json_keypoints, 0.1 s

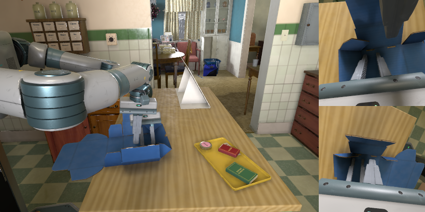R 587 -163 110, -13 0 -99, -99 0 13, 0. L 635 -128 19, 0 -50 -86, -100 0 0, 30. Base. Camera 585 -827 523, 13 91 -39, 99 -16 -3
{"right": {"points": [603.0, -163.4, 229.4, 597.0, -163.4, 109.1, 577.2, -163.4, 111.8]}, "left": {"points": [634.7, -67.8, 122.8, 609.7, -128.2, 19.1, 659.7, -128.4, 19.2]}, "base": [0.0, 0.0, 0.000]}

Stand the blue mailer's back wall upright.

{"right": {"points": [550.6, -164.2, 222.7, 528.0, -164.1, 104.4, 508.7, -164.2, 109.8]}, "left": {"points": [634.8, -68.1, 116.7, 610.1, -128.0, 12.7, 660.1, -128.1, 12.9]}, "base": [0.2, -0.1, 0.000]}
